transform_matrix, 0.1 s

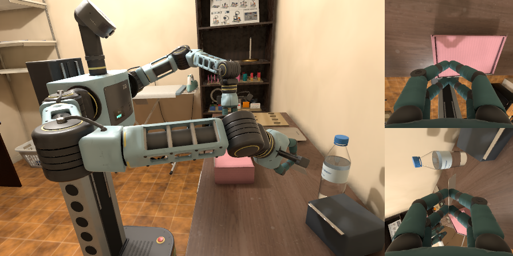R 658 -250 991, 54 64 -55, -41 -37 -83, 0, tips 19 -6 130, 19 6 130, -19 5 130, -19 -6 131. L 529 78 954, 1 -13 -99, 5 -99 13, 0, tips 19 7 130, 19 -6 130, -19 -7 130, -19 6 131. Base. Camera 508 -763 1270, -15 92 -36, 99 13 -7
right matrix: 0.734 -0.410 0.541 0.658 -0.676 -0.371 0.636 -0.250 -0.060 -0.833 -0.550 0.991; gripper: 0.000; thumb: 0.019 -0.006 0.130; index: 0.019 0.006 0.130; middle: -0.019 0.005 0.130; ring: -0.019 -0.006 0.131
left matrix: 0.998 0.055 0.008 0.529 0.055 -0.989 -0.134 0.078 0.001 0.134 -0.991 0.954; gripper: 0.000; thumb: 0.019 0.007 0.130; index: 0.019 -0.006 0.130; middle: -0.019 -0.007 0.130; ring: -0.019 0.006 0.131
base: 0.000 0.000 0.000

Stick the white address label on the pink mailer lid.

right matrix: 0.887 -0.269 0.376 0.599 -0.457 -0.390 0.799 -0.195 -0.068 -0.881 -0.469 0.989; thumb: 0.019 0.003 0.126; index: 0.019 -0.006 0.124; middle: -0.019 -0.008 0.123; ring: -0.019 0.010 0.123
left matrix: 0.998 0.055 0.007 0.530 0.055 -0.989 -0.135 0.078 0.000 0.135 -0.991 0.953; thumb: 0.019 0.005 0.130; index: 0.019 -0.003 0.129; middle: -0.019 -0.003 0.129; ring: -0.019 0.003 0.129
